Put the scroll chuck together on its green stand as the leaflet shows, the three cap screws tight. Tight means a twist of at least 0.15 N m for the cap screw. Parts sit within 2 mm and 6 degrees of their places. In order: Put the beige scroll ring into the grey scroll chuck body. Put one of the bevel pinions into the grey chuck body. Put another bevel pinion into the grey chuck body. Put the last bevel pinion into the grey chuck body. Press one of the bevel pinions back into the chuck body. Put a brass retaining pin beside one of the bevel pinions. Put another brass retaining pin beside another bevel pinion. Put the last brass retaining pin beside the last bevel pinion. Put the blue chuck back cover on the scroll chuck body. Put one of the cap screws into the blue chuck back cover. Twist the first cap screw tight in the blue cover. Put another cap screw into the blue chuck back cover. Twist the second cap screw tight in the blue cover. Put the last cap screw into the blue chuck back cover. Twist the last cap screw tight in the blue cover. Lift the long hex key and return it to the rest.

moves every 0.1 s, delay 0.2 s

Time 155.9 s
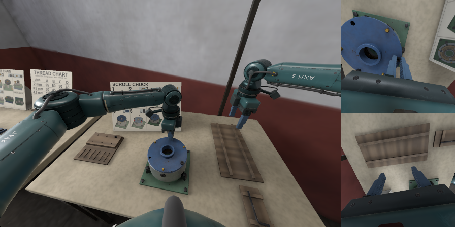C537 R571587347500600500494500400071e612523284 L501605340500600500522500598011e432547312

L500500501500547500500
L500500501500554500500
L500500501500555500500
L500500501500555500500e500499500
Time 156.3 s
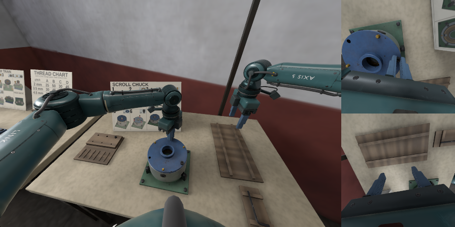C537 R571588347500600500494500400071e612523284 L501605340500600500562500578011e432546312

L500500501500556500500
L500500501500556500500
L500500501500555500500e500499500
L500500501500555500500
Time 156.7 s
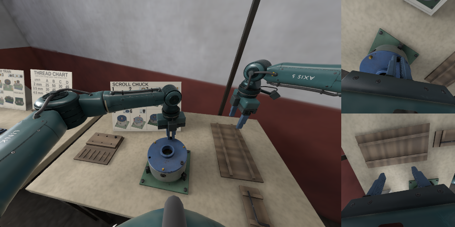C537 R571587347500600500494500400071e612523284 L501605340500600500600500506011e432547312

L500499501500555500500
L500499501500555499500e499498500
L500499501500555499500
L500499501500555500500
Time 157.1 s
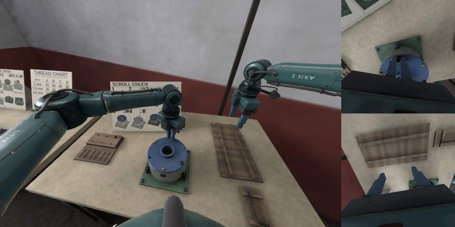C537 R571587347500600500494500400071e612523284 L501605340500600500572500430011e432547312

L500499501501555500500e500499500
L500499501501555500500
L500499501500555500500
L500499501500555500500e500498500
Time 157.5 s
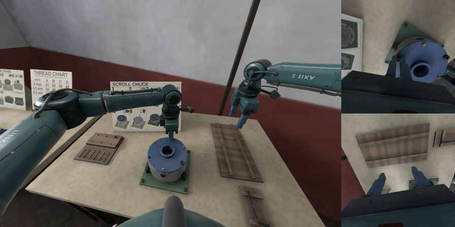C537 R571587347500600500494500400071e612523284 L501605340500600500486500401011e432547312

L500499501500555499500
L500499501501555499500
L500499501501555500500e500499500
L500499501501555500500
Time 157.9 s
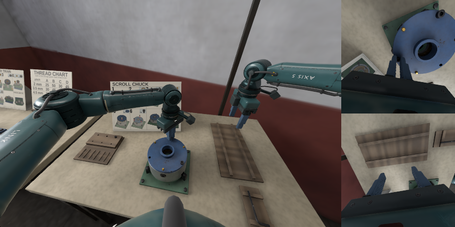C537 R571587347500600500494500400071e612523284 L501605340500600499417500444011e431547312

L500499501500555500500
L500499501500555500500e500497500
L500499501500555499500
L500499501500555499500
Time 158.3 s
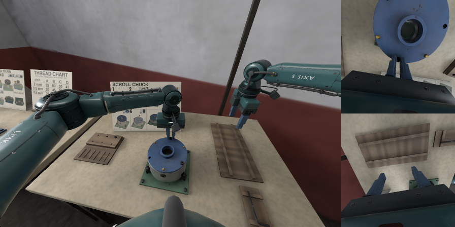C537 R571588347500600500494500400071e612523284 L501605340500600499401500514011e432547312

L500499501501551499510
L500499501501532500509
hold
hold
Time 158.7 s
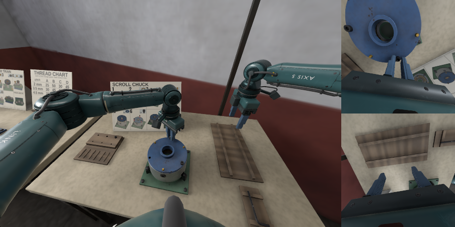C537 R571588347500600500494500400071e612523284 L501605341500600500438500579020e431547312

hold
hold
L500500499500477500500e499496500
L500500500500453500500
L500500500500445500500
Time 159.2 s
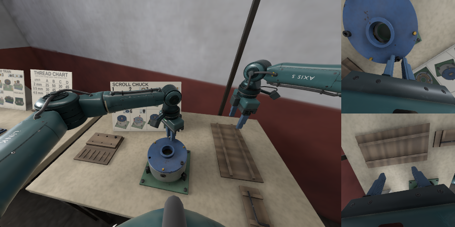C537 R571588347500600500494500400071e612523284 L501605340500600500438500578020e432547312

L500500500500445500500e500500500
L500500500500445500500
L500500500500445500500
L500501500500444500500e499498500
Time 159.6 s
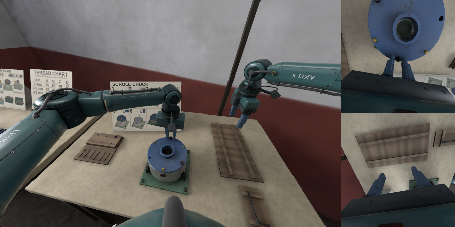C537 R571587347500600500494500400071e612523284 L501605340500600500400500508020e432546312

L500501500500444500500
L500500500500444500500
L500500500500445500500
L500500500500445500500e500498500
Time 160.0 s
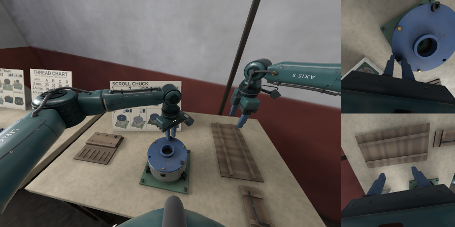C537 R571587347500600500494500400071e612523284 L501605340500600500428500430020e431545312

L500500500500445500500
L500500500500445500500
L500500500499445500500
L500500500499444500500e500499500
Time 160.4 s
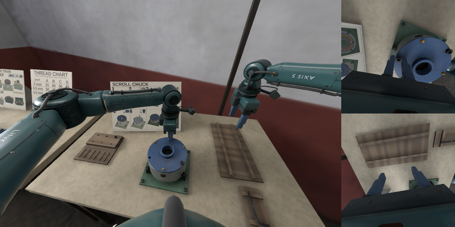C537 R571587347500600500494500400071e612523284 L501605340500600500504500400020e431546312

L500500500500444500500
L500500500500444500500
L500500500500444500500e500500500
L500500500500445500500
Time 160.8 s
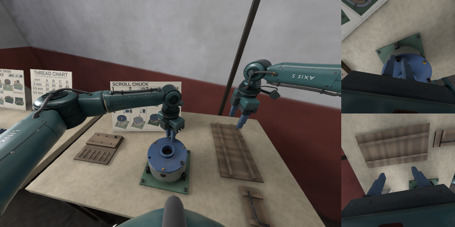C537 R571587347500600500494500400071e612523284 L501605340500600500578500437020e431546312

L500500500500445500500e502498501
L500500500500445500500
L500499500500444500500
L500499500500444500500
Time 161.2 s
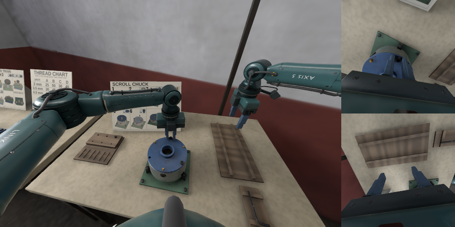C537 R571587347500600500494500400071e612523284 L501605340500600500597500526020e431546312

L500500500500445500500e500498500
L500501500500445500500
L500500500500448500480
L500500500500468500500
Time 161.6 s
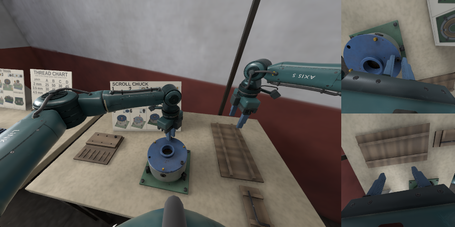C537 R571587347500600500494500400071e612523284 L501605340500600500554500584020e431546312

L500500500500489500500
hold
hold
hold
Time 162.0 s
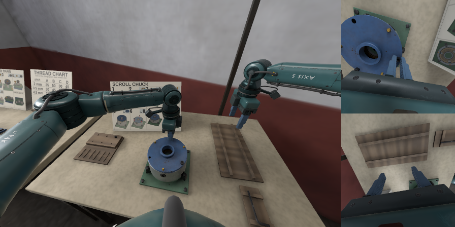C537 R571587347500600500494500400071e612523284 L501605340500600500517500598011e432547312

L500500501500525500500e500497500
L500500501500549500500
L500500500500557500500
L500500500500558500500e500499500
L500500500500559500500
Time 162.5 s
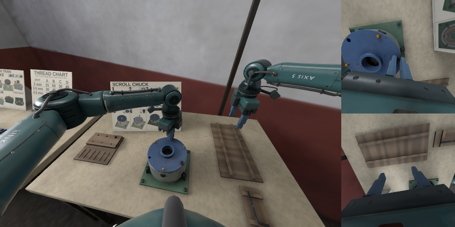C537 R571587347500600500494500400071e612523284 L501605340500600500569500572011e431547312

L500500500500559500500
L500500500500559500500e500500500
L500500500500559500500
L500500500500558500500
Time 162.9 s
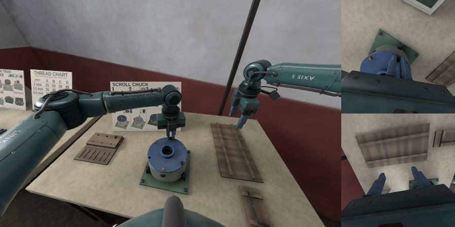C537 R571588347500600500494500400071e612523284 L501605340500600500600500492011e432547312

L500500500500558500500e500499500
L500500500500559500500
L500500500500559500500
L499500500500559500500e499497500
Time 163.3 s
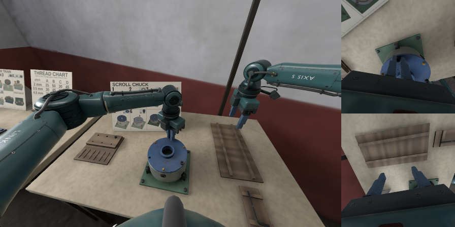C537 R571588347500600500494500400071e612523284 L501606340500600500566500424011e432547312

L499500500500558500500
L499500501500558500500
L499500501500558500500
L500500501500558500500e500497500
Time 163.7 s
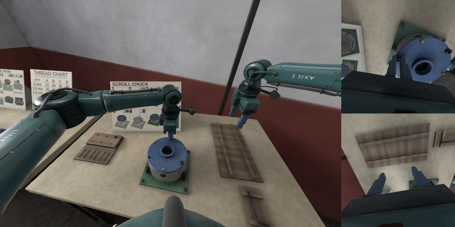C537 R571587347500600500494500400071e612523284 L501605340500600500482500402011e431546312

L500500501500558500500
L500500501501559500500
L500500501501556500500
L500500501500543500500
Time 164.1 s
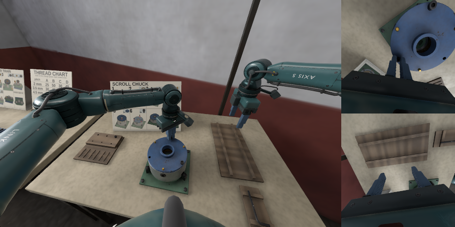C537 R571587347500600500494500400071e612523284 L501605340500600499408500461011e432546312

L500500501500528500500
L500500500500521500500e500497500
L500500499500518500510
L500500499500512500508
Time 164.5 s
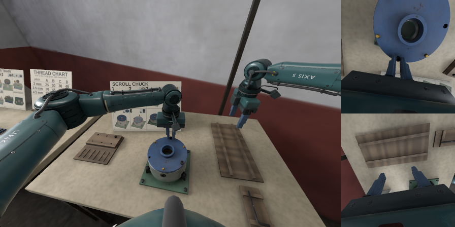C537 R571587347500600500494500400071e612523284 L501605340500600500401500510012e432546312

L500500500
hold
hold
hold
L499493500500499500500
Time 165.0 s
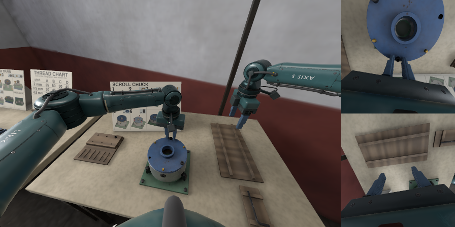C537 R571588347500600500494500400071e612523284 L501605340500600500402500521020e432547312

L497487501500497500500
L488487503500491500500
L477491506500482500500
L464493510500472500500
